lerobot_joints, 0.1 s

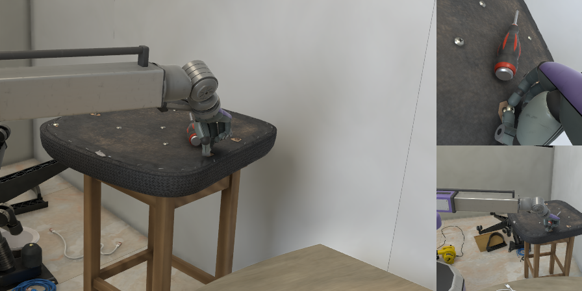R joints -51 88 316 25 -57 -58, 559 731 202, 17 3 -98, -14 99 0, 0, tips 18 36 103, 19 60 104, 6 36 86, -8 31 78, -18 32 70. Torso joints 431. Camera 964 -713 783, -24 90 -35, 96 28 7
{"j1.pos": -50.7, "j2.pos": 88.0, "j3.pos": 316.1, "j4.pos": 24.7, "j5.pos": -57.4, "j6.pos": -58.5, "grip.pos": 0, "thumb_x.pos": 17.6, "thumb_y.pos": 35.7, "thumb_z.pos": 103.2, "index_x.pos": 18.7, "index_y.pos": 59.7, "index_z.pos": 103.6, "middle_x.pos": 6.2, "middle_y.pos": 35.9, "middle_z.pos": 86.4, "ring_x.pos": -8.4, "ring_y.pos": 31.4, "ring_z.pos": 77.6, "little_x.pos": -18.2, "little_y.pos": 31.8, "little_z.pos": 69.9, "t1.pos": 431.0}

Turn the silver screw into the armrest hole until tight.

{"j1.pos": -51.7, "j2.pos": 88.0, "j3.pos": 309.0, "j4.pos": 18.4, "j5.pos": -54.4, "j6.pos": -43.7, "grip.pos": 0, "thumb_x.pos": 18.6, "thumb_y.pos": 43.7, "thumb_z.pos": 99.2, "index_x.pos": 20.5, "index_y.pos": 52.3, "index_z.pos": 99.4, "middle_x.pos": 6.2, "middle_y.pos": 34.1, "middle_z.pos": 82.9, "ring_x.pos": -8.4, "ring_y.pos": 30.5, "ring_z.pos": 73.9, "little_x.pos": -16.4, "little_y.pos": 30.9, "little_z.pos": 66.3, "t1.pos": 430.9}
